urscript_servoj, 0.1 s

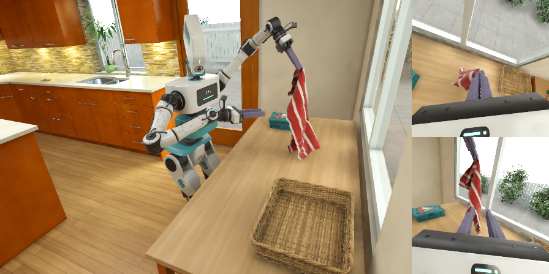R joints 55 59 -55 130 43 -23 36, 506 -46 1111, 63 77 -9, 77 -64 0, 34. L joints 141 23 -109 62 -69 82 72, 611 171 1300, 59 -6 -80, 45 -80 39, 3. Torso joints 330. Base. Camera 1033 -1164 1558, -57 71 -42, 80 59 -8
servoj([0.9676, 1.0358, -0.9643, 2.2717, 0.7438, -0.4060, 0.6249]) # right
rq_move(187) # right
servoj([2.4541, 0.4057, -1.9093, 1.0870, -1.2083, 1.4365, 1.2588]) # left
rq_move(249) # left
set_torso([0.330])
set_base([0.000, 0.000, 0.0000])

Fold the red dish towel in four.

servoj([0.9673, 1.0358, -0.9643, 2.2717, 0.7430, -0.4057, 0.6251]) # right
rq_move(243) # left
